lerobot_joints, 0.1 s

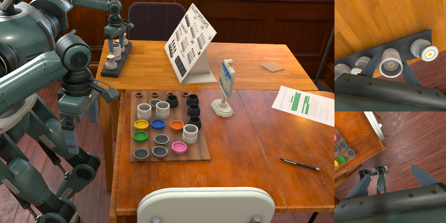R joints 110 67 -83 106 -75 111 -137, 399 -331 319, 1 0 -100, 0 -100 0, 110. L joints 90 125 -102 107 86 -79 -43, 159 604 90, -1 0 -100, -42 -91 0, 62. Torso joints 337. Base. Camera 693 -911 838, -13 80 -58, 98 20 5
{"right_j1.pos": 109.6, "right_j2.pos": 66.6, "right_j3.pos": -82.9, "right_j4.pos": 106.3, "right_j5.pos": -75.1, "right_j6.pos": 111.2, "right_j7.pos": -137.0, "right_grip.pos": 100, "left_j1.pos": 90.0, "left_j2.pos": 125.3, "left_j3.pos": -101.9, "left_j4.pos": 106.7, "left_j5.pos": 86.4, "left_j6.pos": -78.9, "left_j7.pos": -43.4, "left_grip.pos": 56, "t1.pos": 336.9, "forward.pos": 0.0, "left.pos": 0.0, "turn_left.pos": 0.0}

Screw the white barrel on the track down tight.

{"right_j1.pos": 109.6, "right_j2.pos": 66.6, "right_j3.pos": -82.9, "right_j4.pos": 106.3, "right_j5.pos": -75.1, "right_j6.pos": 111.1, "right_j7.pos": -137.0, "right_grip.pos": 100, "left_j1.pos": 90.5, "left_j2.pos": 125.3, "left_j3.pos": -102.2, "left_j4.pos": 106.6, "left_j5.pos": 85.7, "left_j6.pos": -78.6, "left_j7.pos": -14.4, "left_grip.pos": 56, "t1.pos": 337.5, "forward.pos": -0.1, "left.pos": 0.1, "turn_left.pos": 0.0}
